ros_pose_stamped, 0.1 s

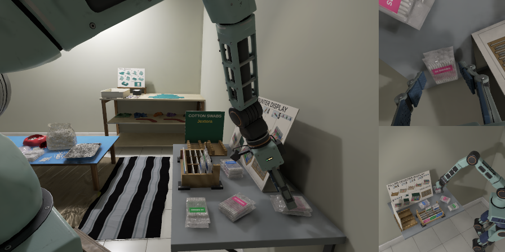R 610 -213 53, 28 -42 -87, 84 55 0, 72. Base. Camera 43 -283 400, 76 58 -28, 61 -79 3
pose: {position: {x: 0.6096, y: -0.2132, z: 0.0529}, orientation: {x: 0.460, y: 0.850, z: -0.122, w: 0.228}}
gripper: {position: 0.0725}
base: {forward: 0.0000, left: 0.0000, turn_left: 0.000}

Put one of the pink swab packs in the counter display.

pose: {position: {x: 0.6095, y: -0.2122, z: 0.0409}, orientation: {x: 0.458, y: 0.850, z: -0.121, w: 0.230}}
base: {forward: 0.0001, left: 0.0002, turn_left: 0.000}
